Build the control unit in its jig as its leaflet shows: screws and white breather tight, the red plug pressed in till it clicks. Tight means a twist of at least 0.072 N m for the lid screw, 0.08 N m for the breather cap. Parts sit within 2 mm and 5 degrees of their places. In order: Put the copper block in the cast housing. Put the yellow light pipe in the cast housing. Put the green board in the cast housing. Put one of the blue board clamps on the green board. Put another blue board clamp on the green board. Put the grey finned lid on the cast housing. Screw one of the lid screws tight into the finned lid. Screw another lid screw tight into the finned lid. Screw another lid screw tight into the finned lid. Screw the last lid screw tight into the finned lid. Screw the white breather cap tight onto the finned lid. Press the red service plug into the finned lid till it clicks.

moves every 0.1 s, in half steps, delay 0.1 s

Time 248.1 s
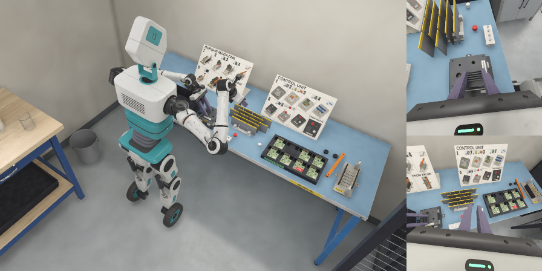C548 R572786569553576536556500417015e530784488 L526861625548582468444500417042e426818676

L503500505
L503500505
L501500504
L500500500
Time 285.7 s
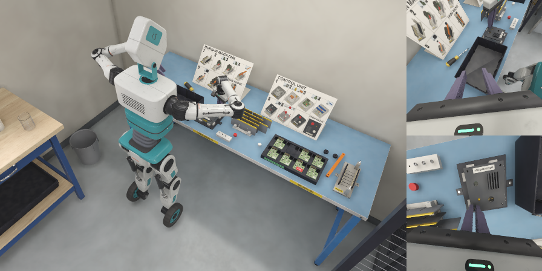C548 R545863634500600500448500585008e560790560 L449815672557582499499500400048e343791685

R500500500500610500500
R500500500500610500500
R500500500500608500500e500500500
R500500500500608500500
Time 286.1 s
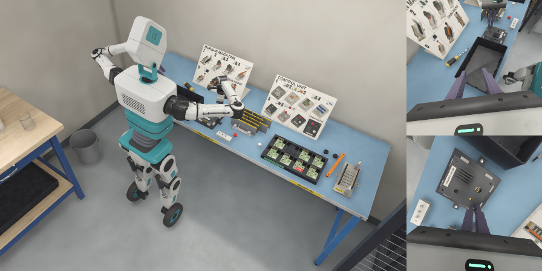C548 R545863634500600500529500596008e560790560 L449815672558582499499500400048e343791685

R500500500500610500500
R500500500500610500500
R500500500500608500500
R500500500500608500500e500500498
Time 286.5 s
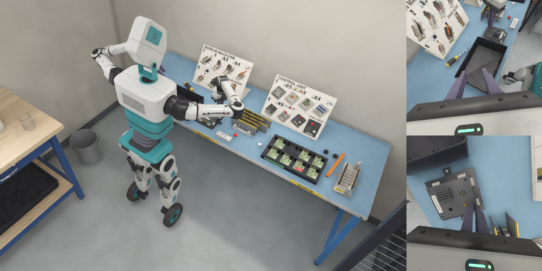C548 R545863634500600500590500543008e560791560 L449815672557582499499500400048e343791685

R500500500500610500500
R500500500500610500500
R500500500500608500500
R500500500500608500500
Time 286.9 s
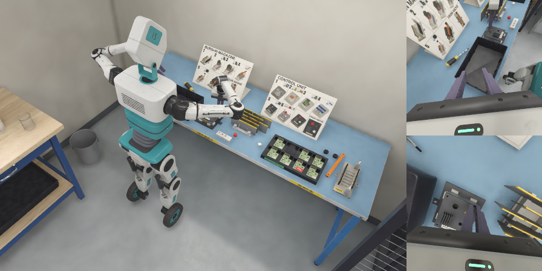C548 R545863634500600500592500461008e560792560 L449815672557582499499500400048e343791685

R500500500500610500500e500500498
R500500500500610498500
R500500500500608498500
R500500500500608500500
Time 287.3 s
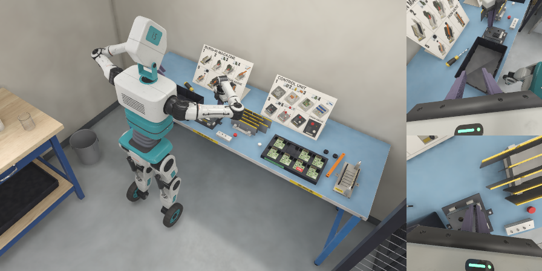C548 R545863634500600500533500406008e560792560 L449815672557582499499500400048e343791685

R500500500500610500500e500502500
R500500500500610500500
R500502500502608500500
R500500500502584500515
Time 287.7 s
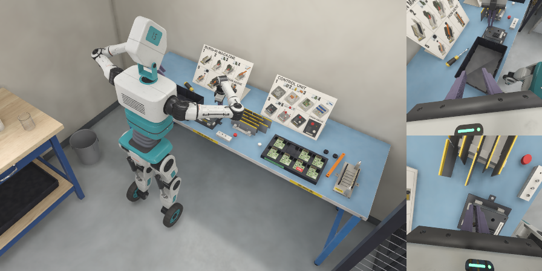C548 R545863634500600500443500417008e559794560 L449815672557582499499500400048e343791685

R500500500500540500505
hold
hold
R500500500500474500500
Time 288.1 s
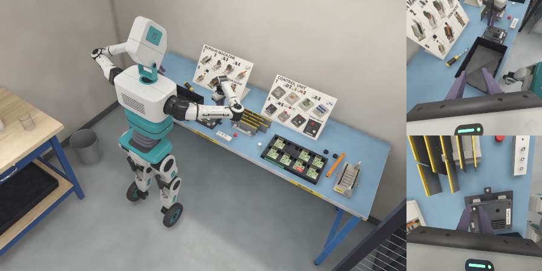C548 R545863634500600500423500437023e559794560 L449815672557582499499500400048e343791685

R500500500500430500500
R500500500500400500500e502488500
R500500500500392500500
R500500500500392500500
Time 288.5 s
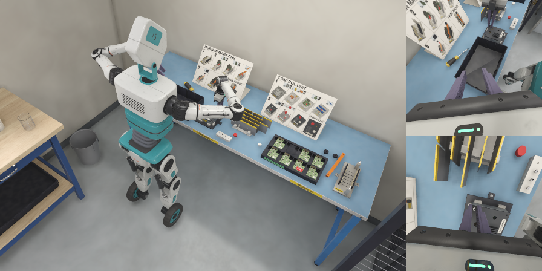C548 R545864634500600500459500409013e560793560 L449815672557582499499500400048e343791685

R500500500500392500500
R500500500500390500500
R500500500500390500500
R500500500500392500500
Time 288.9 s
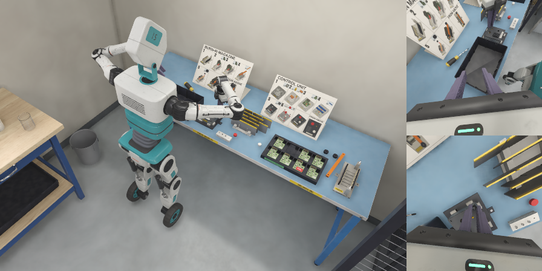C548 R545864634500600500540500408013e560792560 L449815672557582499499500400048e344792685

R500500500500392500500e500492502
R500500500500390500500
R500500500500390500500
R500500500500392500500
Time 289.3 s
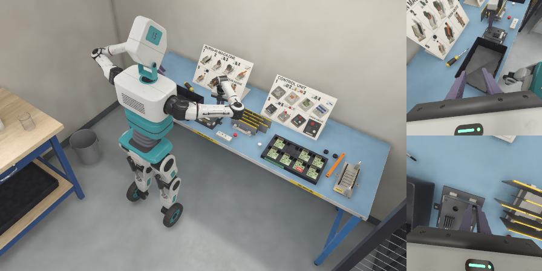C548 R545863634500600500595500468013e560791560 L449815672558582499499500400048e343791685

R500498500500392500500
R500500500500390500500
R500500500500390500500
R500500500500392500500e502488502
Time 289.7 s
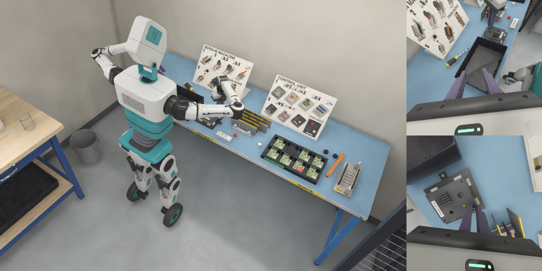C548 R545863634500600500587500549013e560791560 L449815672557582499499500400048e343791685

R500500500500392500500
R500498500500390500500
R500498500500390500500
R500500500500392500500
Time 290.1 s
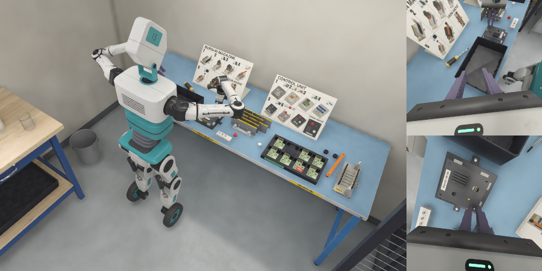C548 R545863634500600500522500598013e560789560 L449815672557582499499500400048e344792685

R500500500500392500500
R500500500500390500500
R500500500498390500500
R500500500498392498500e499494504
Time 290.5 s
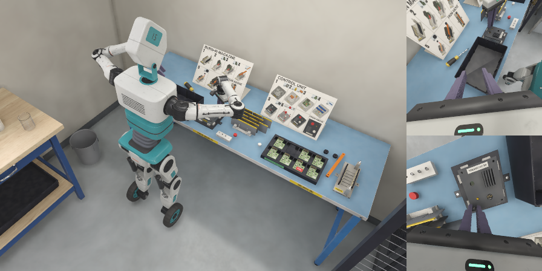C548 R545863634500600501442499582013e560790560 L449815672557582499499500400048e344792685

R500500500500392498500
R500500500500416500500
R500502500500460500500
R500500502500490500500
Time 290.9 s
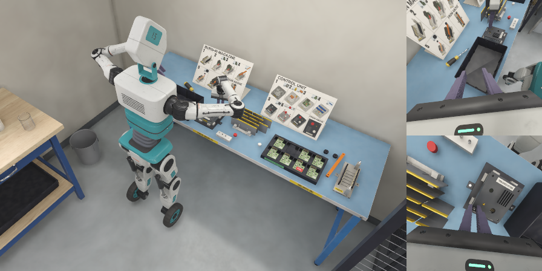C548 R545863634500600500402500520013e560789560 L449815672558582499499500400048e343791685

hold
hold
R500500500500500500487
hold
hold
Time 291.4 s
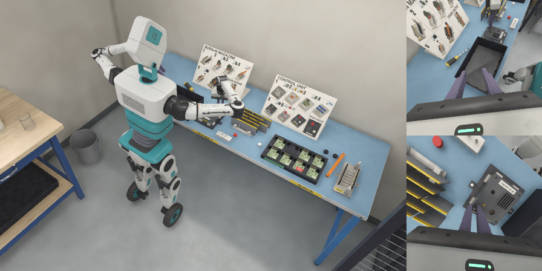C548 R545863634500600500401500515013e560789560 L449815672557582499499500400048e343791685

hold
hold
hold
R500500500500526500500
R500500500500570500500
